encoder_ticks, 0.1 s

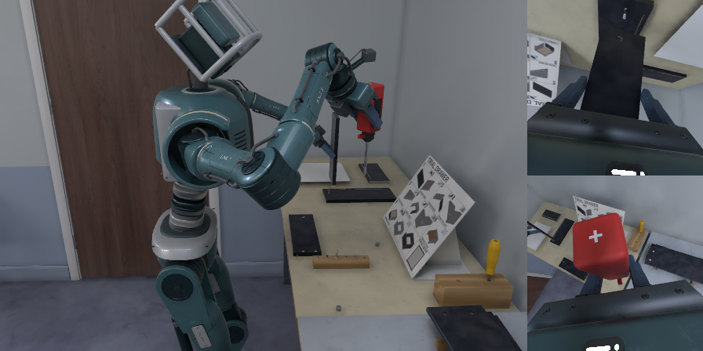R joints 103 65 -61 121 98 -80 27, 429 -190 554, 58 42 -70, 58 -81 0, 42. L joints 27 88 -51 76 -62 24 148, 483 624 209, 71 1 -71, 0 100 1, 95. Torso joints 479. Base. Camera 170 -1230 829, 2 93 -36, 100 -2 -1
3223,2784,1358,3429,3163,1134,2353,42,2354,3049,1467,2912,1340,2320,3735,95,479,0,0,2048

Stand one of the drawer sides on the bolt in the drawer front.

3224,2785,1359,3430,3164,1134,2354,32,2343,3052,1463,2913,1376,2305,3706,85,479,0,0,2048
